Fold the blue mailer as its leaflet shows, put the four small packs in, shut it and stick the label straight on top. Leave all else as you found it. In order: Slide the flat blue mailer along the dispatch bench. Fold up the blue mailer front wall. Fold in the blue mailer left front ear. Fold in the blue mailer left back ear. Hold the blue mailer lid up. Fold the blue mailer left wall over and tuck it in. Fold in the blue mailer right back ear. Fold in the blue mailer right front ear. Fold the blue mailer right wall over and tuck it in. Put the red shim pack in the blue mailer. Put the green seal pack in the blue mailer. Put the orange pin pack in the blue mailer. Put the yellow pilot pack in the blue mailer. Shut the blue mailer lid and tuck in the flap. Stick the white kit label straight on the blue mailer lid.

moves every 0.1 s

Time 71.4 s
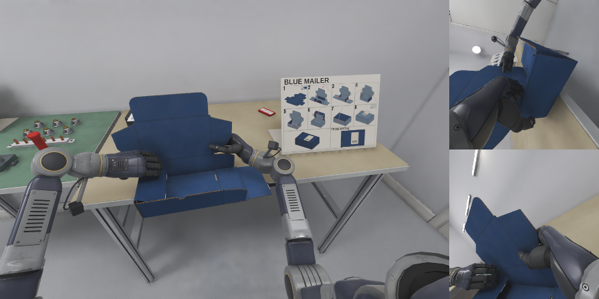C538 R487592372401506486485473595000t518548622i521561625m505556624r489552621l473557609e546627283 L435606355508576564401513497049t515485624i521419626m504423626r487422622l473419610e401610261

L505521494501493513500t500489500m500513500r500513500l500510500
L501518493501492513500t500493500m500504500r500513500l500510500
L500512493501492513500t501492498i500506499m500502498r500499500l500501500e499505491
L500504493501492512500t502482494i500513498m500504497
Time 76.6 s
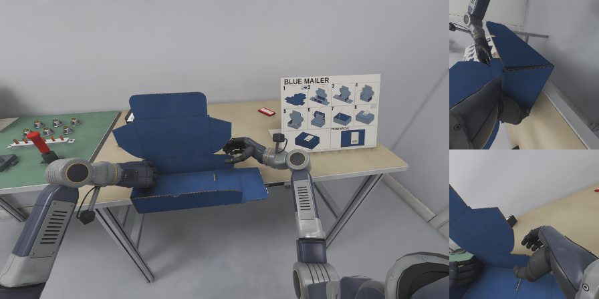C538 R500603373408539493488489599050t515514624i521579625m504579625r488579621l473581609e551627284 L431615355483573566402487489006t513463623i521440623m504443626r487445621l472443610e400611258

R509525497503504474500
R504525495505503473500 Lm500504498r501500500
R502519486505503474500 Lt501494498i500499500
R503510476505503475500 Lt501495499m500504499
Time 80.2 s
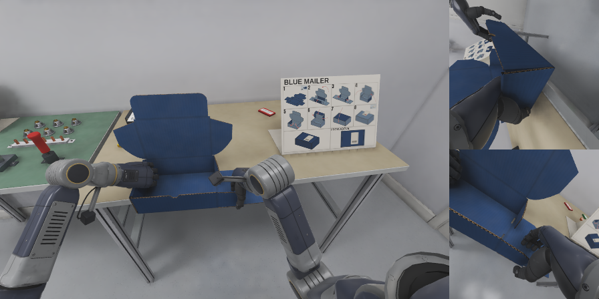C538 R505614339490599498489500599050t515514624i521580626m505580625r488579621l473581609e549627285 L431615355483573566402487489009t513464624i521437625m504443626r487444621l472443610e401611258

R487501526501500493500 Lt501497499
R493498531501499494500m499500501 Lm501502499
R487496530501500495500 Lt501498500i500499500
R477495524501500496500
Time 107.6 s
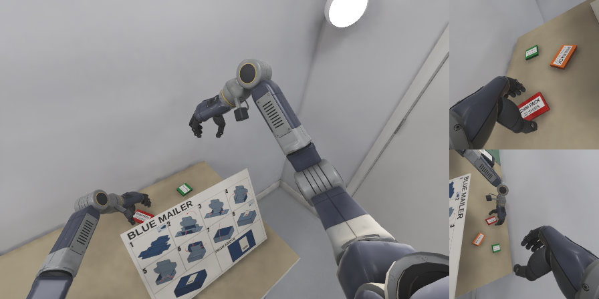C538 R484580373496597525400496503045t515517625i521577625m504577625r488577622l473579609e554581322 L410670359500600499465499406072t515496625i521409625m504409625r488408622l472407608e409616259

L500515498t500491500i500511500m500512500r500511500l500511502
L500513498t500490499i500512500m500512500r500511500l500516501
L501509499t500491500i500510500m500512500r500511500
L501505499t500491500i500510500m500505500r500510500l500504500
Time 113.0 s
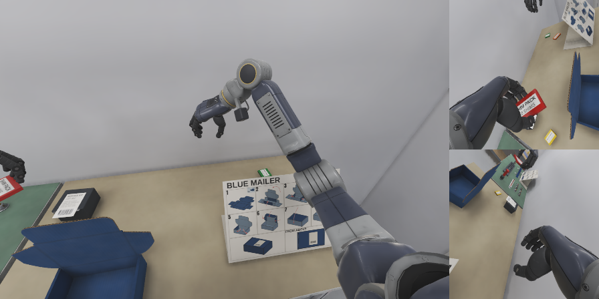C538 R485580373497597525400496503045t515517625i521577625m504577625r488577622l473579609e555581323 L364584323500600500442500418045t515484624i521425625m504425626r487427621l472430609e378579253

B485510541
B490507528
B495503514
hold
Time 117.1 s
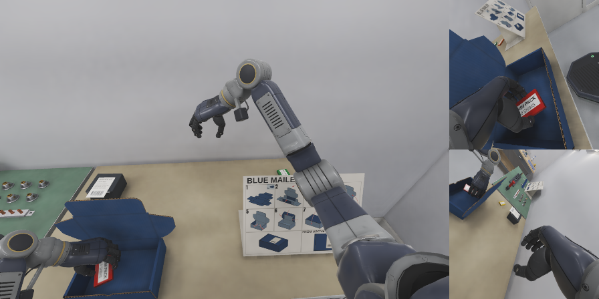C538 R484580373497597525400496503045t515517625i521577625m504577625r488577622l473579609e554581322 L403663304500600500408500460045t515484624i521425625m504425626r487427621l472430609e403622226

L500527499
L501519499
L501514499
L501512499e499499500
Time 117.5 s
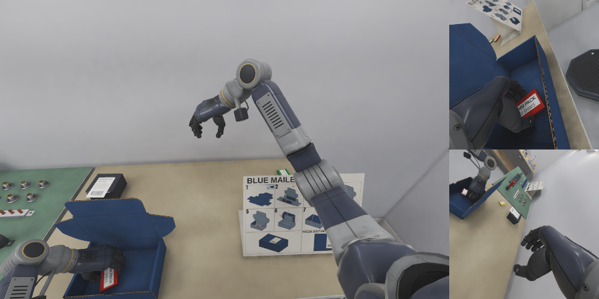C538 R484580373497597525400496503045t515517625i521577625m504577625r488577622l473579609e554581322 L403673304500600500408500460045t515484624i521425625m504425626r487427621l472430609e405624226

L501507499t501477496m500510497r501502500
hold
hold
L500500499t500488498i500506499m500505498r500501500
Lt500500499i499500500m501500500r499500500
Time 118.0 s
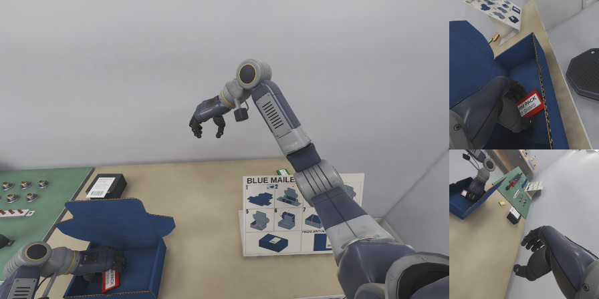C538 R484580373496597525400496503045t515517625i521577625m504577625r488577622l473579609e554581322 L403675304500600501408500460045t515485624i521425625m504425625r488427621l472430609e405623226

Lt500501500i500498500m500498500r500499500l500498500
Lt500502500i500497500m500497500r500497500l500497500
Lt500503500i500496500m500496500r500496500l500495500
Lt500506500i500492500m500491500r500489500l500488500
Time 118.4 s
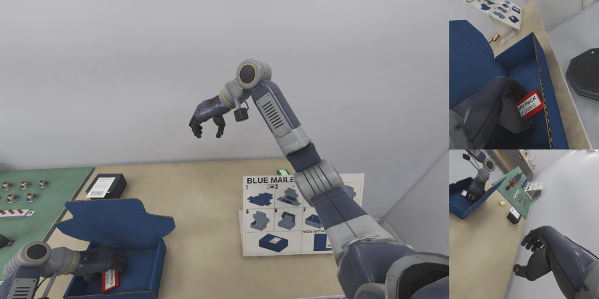C538 R484580373497597525400496503045t515517625i521577625m504577625r488577622l473579609e554581322 L403675304500600501408500460052t515489624i521422625m504422625r488423621l472426609e405623226

Lt500508500i500487500m500489500r500488500l500483500
Lt500506500i500487500m500489500r500490500
Lt500503500i500495500m500492500
Li500501500m500494500
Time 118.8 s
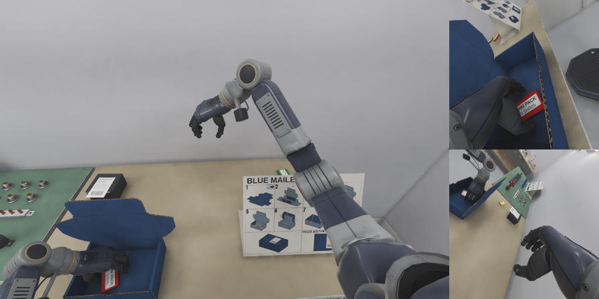C538 R484580373497597525400496503045t515517625i521577625m504577625r488577622l473579609e554581322 L403675304500600500408500460070t515495624i521409625m504411625r488412621l472410609e405623226

L501495499
L501488499t500499500m500498500
L500477499m500503500
L499466499m500504500
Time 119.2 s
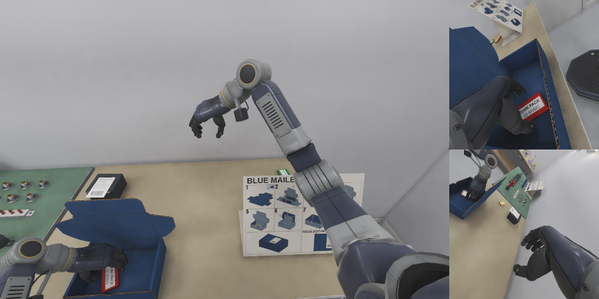C538 R484580373497597525400496503045t515517625i521577625m504577625r488577622l473579609e554581322 L403667304499600501408500460069t515495624i521412625m504409625r487412621l472410609e404623226

L500454500
L503444499
L508439497500498500500e484489504
L516438495501496501500e487490502
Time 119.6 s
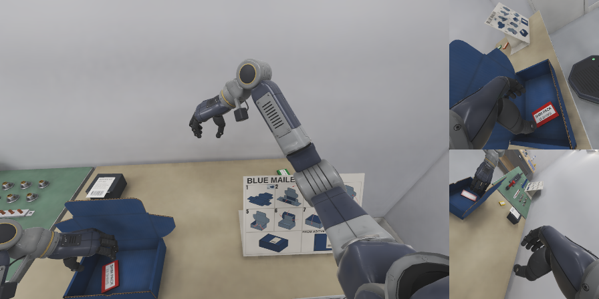C538 R484580373497597525400496503045t515517625i521577625m504577625r488577622l473579609e554581322 L405643304499600501409499458068t515495624i521412625m504411625r487412621l472410609e399619227

L523440492502493502500e489491501
L528442491503491502500e485487498
L531443490504490502500e481484500
L533444491504488502500e477478504
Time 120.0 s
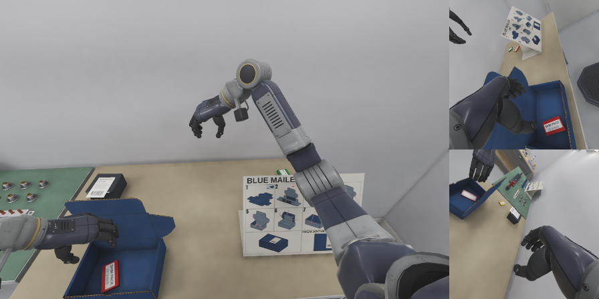C538 R484580373497597525400496503045t515517625i521577625m504577625r488577622l473579609e554581322 L415620301495600505415498448068t515495624i521412625m504411625r487412621l472410609e392614226

L535446493504487502500e476474513
L537447497505487503500e477469527
L538449506505487503500e479462542
L535452518504487502500e483453554
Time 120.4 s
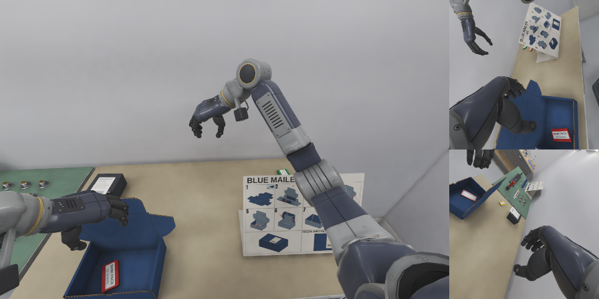C538 R484580373497597525400496503045t515517625i521577625m504577625r488577622l473579609e554581323 L432594302487599511429499430068t515495624i521412625m504411625r487412621l472410609e382600237

L526464534504488502500
L514482551504491502500
L504498560503494501500
L496509562502496500500e511494525
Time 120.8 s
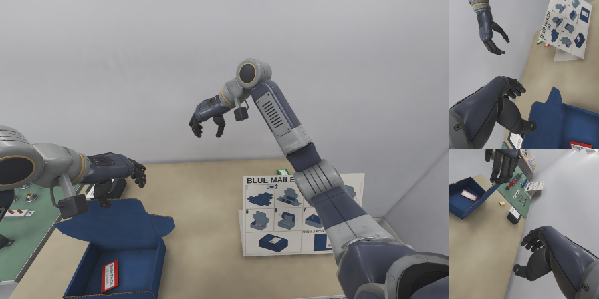C538 R484580373496597525400496503045t515517625i521577625m504577625r488577622l473579609e553581322 L436588324484598513438500422068t515495624i521412625m504411625r488411621l472410609e382586257

L492515561502497501500e515501523
L491519560502497501500
L491521560502498501500
L491520559502498501500
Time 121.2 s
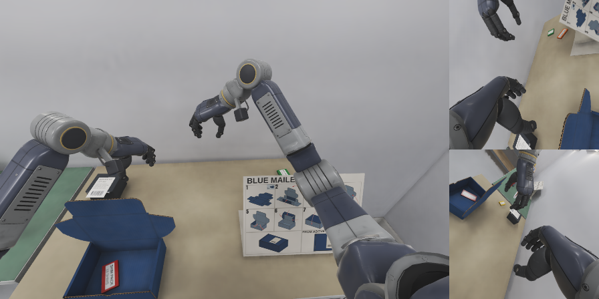C538 R484580373497597525400496503045t515517625i521577625m504577625r488577622l473579609e554581322 L433596351482598513441500419068t515495624i521412625m504411625r488411621l472410609e389586267

L492517554502497501500
L493514546502497501500
L495510531
L497504513502500501500
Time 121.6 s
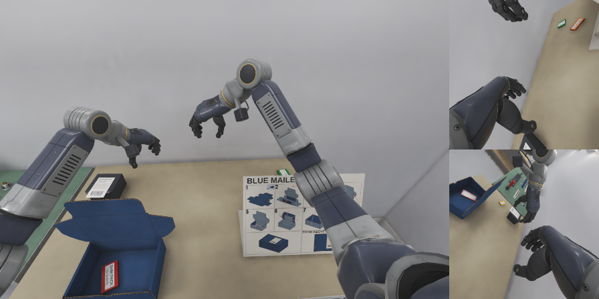C538 R484580373497597525400496503045t515517625i521577625m504577625r488577622l473579609e554581322 L430601367481597513444500417068t515495624i521412625m504411625r488411621l472410609e396584276

L498501502502500501500
hold
hold
hold
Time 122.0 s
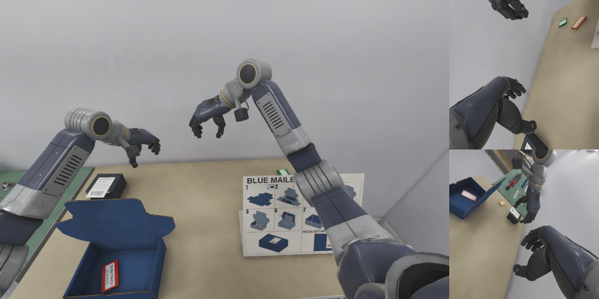C538 R484580373496597525400496503045t515517625i521577625m504577625r488577622l473579609e554581322 L430601369480597515444501417068t515495624i521412625m504411625r488411621l472410609e396584276

L500500499
L500500499
hold
hold
B500499496
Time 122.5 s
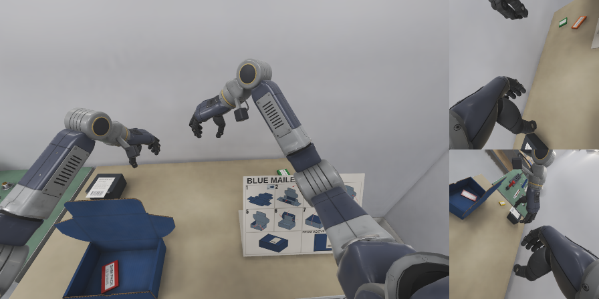C538 R484580373496597525400496503045t515517625i521577625m504577625r488577622l473579609e554581322 L430602368480597515444501417068t515495624i521412625m504411625r488411621l472410609e396584276

B498496484
L501500499 B496492468
B494488453
B493486442
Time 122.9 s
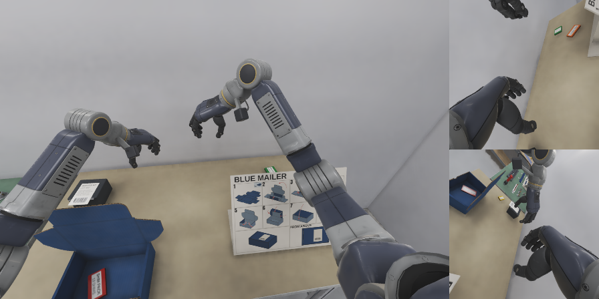C538 R485580373497597525400496503045t515517625i521577625m504577625r488577622l473580609e556581322 L430602368481597515444502417068t515495624i521412625m504411625r487411621l472410609e398584276

B492484435
B491484434
B492485437
B493487445
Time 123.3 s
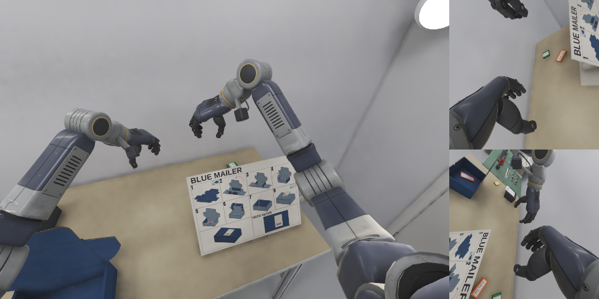C538 R484580373496597525400495503045t515517625i521577625m504577625r488577622l473580609e553581321 L430602368480597514444501417068t515495624i521412625m504411625r488411621l472410609e395584276

B495489457
B496493472
B499497487
B504501494
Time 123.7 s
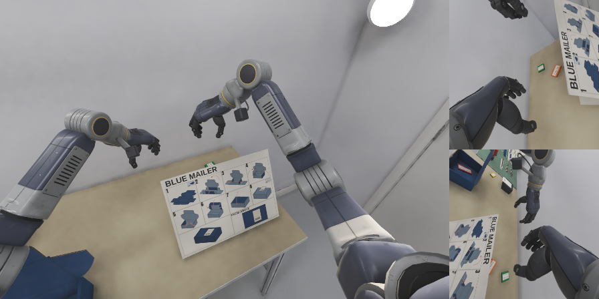C538 R484580373496597525400495503045t515517625i521577625m504577625r488577622l473579609e552581322 L429602369480597514444501417068t515495624i521412625m504411625r488411621l472410609e394584276

B512502490
B521503480
B529503472
B536504466
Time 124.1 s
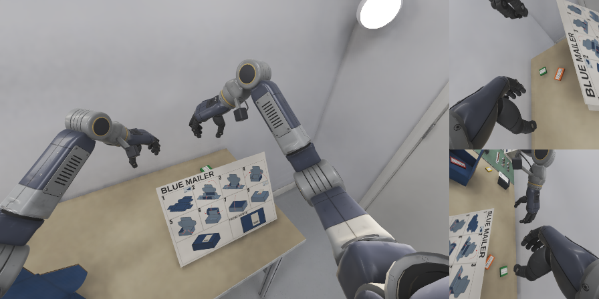C538 R484580374497597526400496503045t515517625i521577625m504577625r488577622l473580609e554581324 L430602370481597515444501417068t515495624i521412625m504411625r488411621l472410609e396584278

B541504461
B544504457
B546505455
B547505454
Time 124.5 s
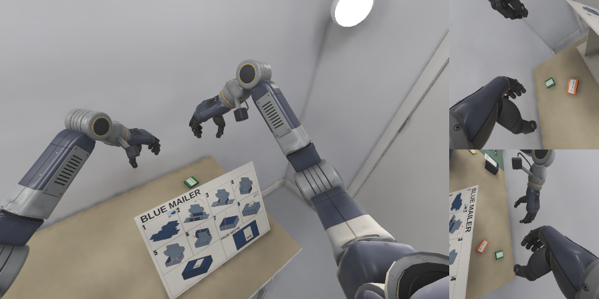C538 R484580373497597525400496503045t515517625i521577625m504577625r488577622l473580609e554581322 L430602369481597515444501417068t515495624i521412625m504411625r488411621l472410609e396584276

B546504454
B543504457
B539504462
B534504467
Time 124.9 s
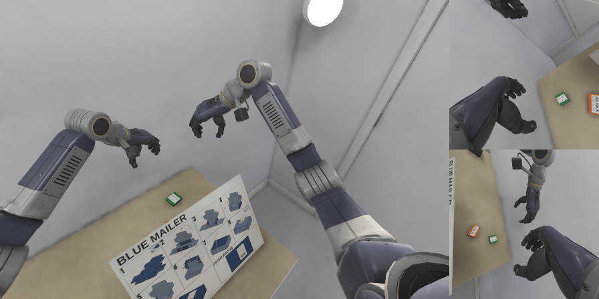C539 R485581373497597525400496503045t515517625i521577625m504577625r488577622l473579609e555581322 L430602368481597514444501417068t515495624i521412625m504411625r488411621l472410609e396584279

B527503474
B519502482
B510501490
hold
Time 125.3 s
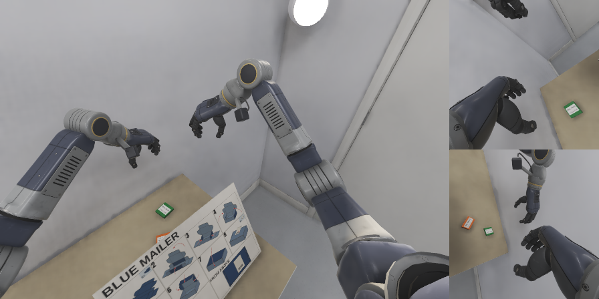C539 R485580372496597525400496503045t515517625i521577625m504577625r488577622l473580609e554581320 L430602368480597514444501417068t515495624i521412625m504411625r488411621l472410609e396584274

hold
hold
hold
hold
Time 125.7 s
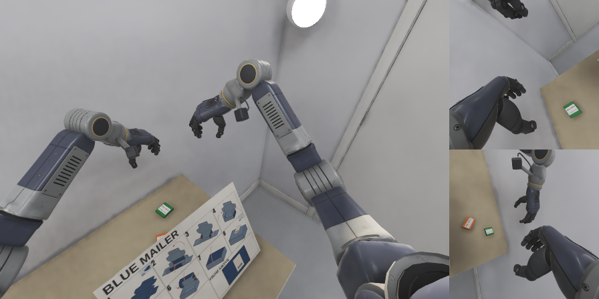C538 R484580373496597526400495503045t515517625i521577625m504577625r488577622l473580609e554581323 L430601368480597515444501417068t515495624i521412625m504411625r488411621l472410609e396584277

hold
hold
hold
hold
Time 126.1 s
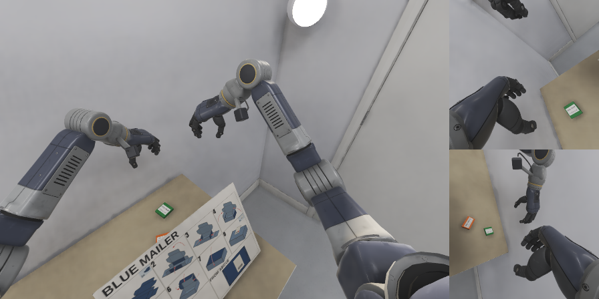C538 R484580373497597525400496503045t515517625i521577625m504577625r488577622l473580609e554581321 L430602368481597514444501417068t515495624i521412625m504411625r488411621l472410609e396584276

hold
L501520499t500507500i500493500m500493500r500492500l500493497
L501542499t500515499i500488500m500485500r500484500l500487494
L500556498t501516499i500485499m500485500
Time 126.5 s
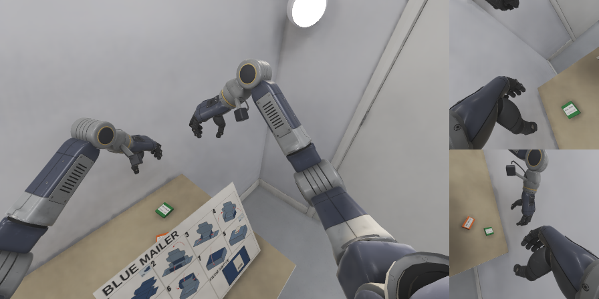C538 R484580373496597525400496503045t515517625i521577625m504577625r488577622l473580609e554581322 L430611368481597514444501417081t515501624i521405626m504405626r487404622l472406607e397589274

L501561498r500491500e506529486
L501563498r500497500l499495497e508527486
L501563498e511526488
L502563497e513524489
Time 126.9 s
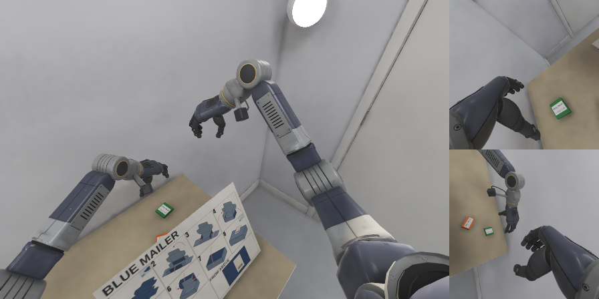C538 R484580373496597525400496503045t515517625i521577625m504577625r488577622l473580609e554581322 L430638368481597514444501417096t515512623i521395625m504396625r487395622l472399604e400602268

L502561497e513520492
L501552498
L501541498
L501523498
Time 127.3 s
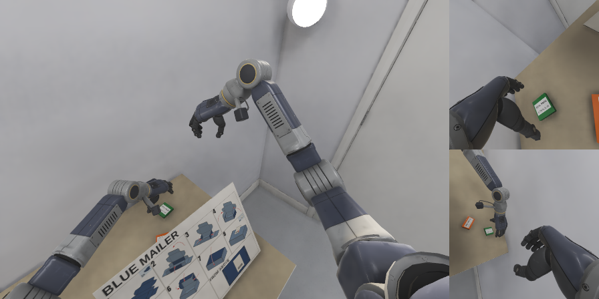C538 R484580373496597525400496503045t515517625i521577625m504577625r488577622l473580609e554581322 L430662368480597514444501417096t516512623i521395625m504396625r487395622l472399604e405609265

hold
L500499499
hold
L500500499t499497501i500501501m500504500r500504500l500505502
L500506499t499490501i500509501m500512500r500512500l500511505
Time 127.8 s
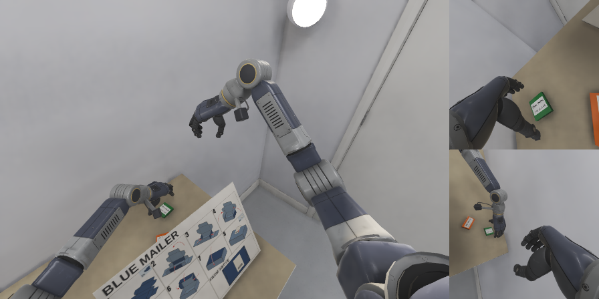C538 R484580373496597525400496503045t515517625i521577625m504577625r488577622l473580609e554581322 L430664368480597515444501417096t515511623i521395625m504396625r487395622l472401605e406610264

L501514499i500510501m500512500r500512500l500512504
L501517499t500488500i500512500m500512500r500512500l500513502
L500517498t500489500i500510500m500512500r500512500l500512500
L500516498t500488500i500511500m500512500r500512500l500504500
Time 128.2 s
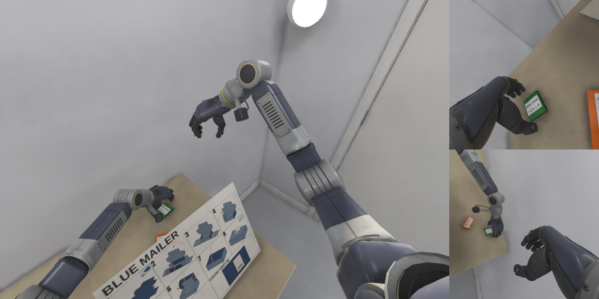C538 R484580373496597525400496503045t515517625i521577625m504577625r488577622l473580609e554581322 L431670368481597514444501417075t515499624i521408626m504410625r487409622l473416610e408611264

L500513499t500488500i500511500m500512500r500512500l500503500
L500509499t500489500i500510500m500505500r500505500
L501504498t500497500i500504500m500505500r500505500
L500503497t500502500i500505500m500499500
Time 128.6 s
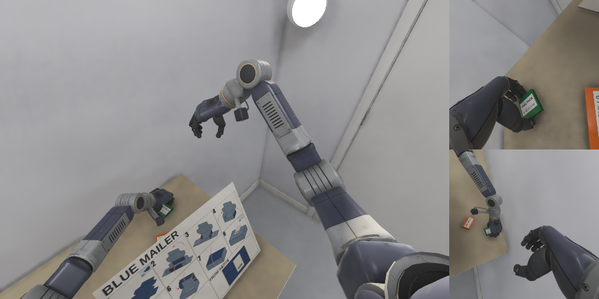C538 R484580373496597525400496503045t515517625i521577625m504577625r488577622l473580609e554581322 L430675368481597515444502417053t515488625i521419626m504420625r487421622l473421609e409612265

Lt501495500i500503500m500502500r500504500l500502500
Lt502481498i500509499m500505499
Lt503468494i500515498m500509498
Lt503467492i500518497m500510497
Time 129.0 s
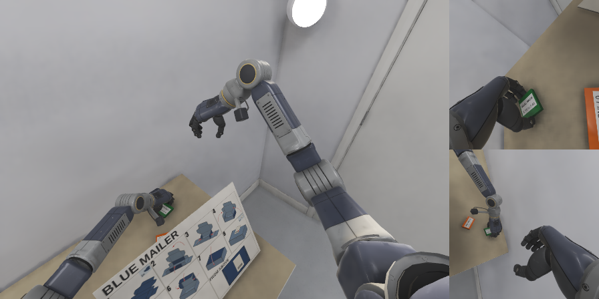C538 R484580373496597525400495503045t515517625i521577625m504577625r488577622l473580609e553581322 L430675368481597515444502417051t515486625i520420626m504420626r488425622l473423609e409612265

Lt502468492i500520496m500513497r500502500l500502500
Lt502471493r500503500l500503500
Lt501474494i500518497
L500499498t501478495i500515498m501511498
L499480497500500500500t501480496i500514498m501510498
